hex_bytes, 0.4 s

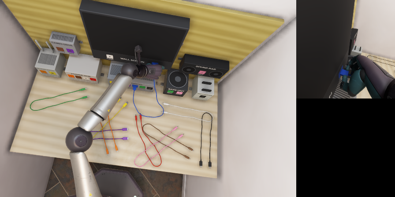R 134 940 498, 9 84 54, 99 -5 -9, 6, tips 18 32 106, 18 63 107, 6 45 63, -10 43 56, -22 42 51. Base. Camera 1158, 10 94 32, 99 -11 0

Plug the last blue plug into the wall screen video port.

8257F181A7DA815835FFF800800800800800800800800800800800800800800800800800800
